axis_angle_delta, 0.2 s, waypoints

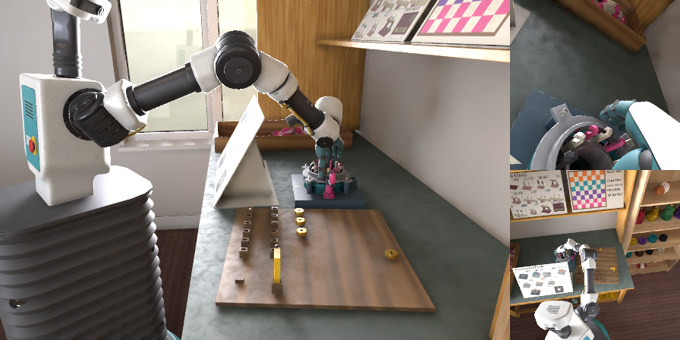R 621 -365 84, 0 0 -100, 84 54 0, 96, tips 16 -23 117, 21 116 118, 4 117 119, -13 117 116, -28 114 95. Base. Camera -241 -1035 477, 62 71 -34, 75 -66 -2

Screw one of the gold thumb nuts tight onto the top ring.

position: 0.1 0.0 1.8; thumb: -0.1 0.0 0.0; index: 0.0 0.0 0.0; middle: 0.0 0.0 0.0; ring: 0.0 0.1 0.0; little: 0.0 0.0 0.0
base: 0.0 0.0 0.0
